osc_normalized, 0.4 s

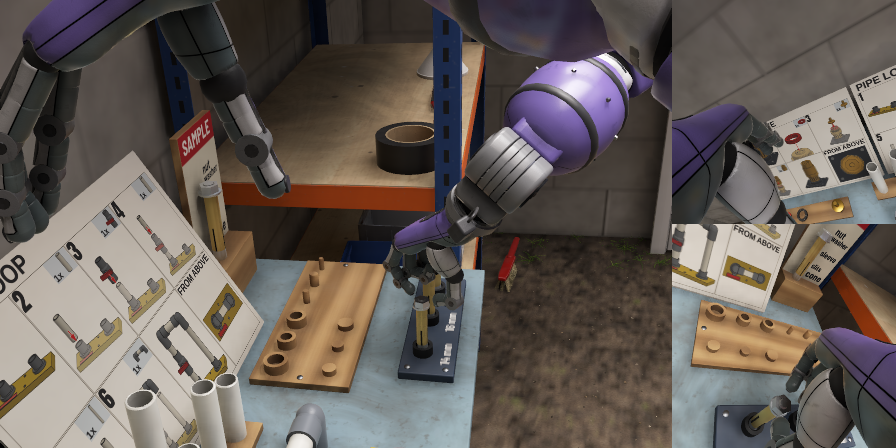R 393 -421 82, -1 1 -100, 67 -75 -1, 17, tips 17 24 107, 17 69 108, 6 43 74, -10 40 66. L 603 4 448, 0 0 -100, -100 0 0, 96, tips 15 12 123, 21 -106 124, 4 -106 125, -13 -107 122. Base. Camera 527 356 597, -4 -89 -45, -99 8 -7

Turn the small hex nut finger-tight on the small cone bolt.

[0.011, -0.006, -0.052, -0.003, -0.008, -0.043, 0.79, -0.001, 0.035, -0.001, 0.001, -0.036, 0.001, 0.000, 0.000, 0.000, 0.000, 0.000, 0.000, 0.000, 0.000, 0.000, 0.000, 0.000, 0.000, -1.00, 0.000, 0.000, 0.000, 0.000, 0.000, 0.000, 0.000, 0.000, 0.000, 0.000, 0.000, 0.000, 0.000, 0.000, 0.000]
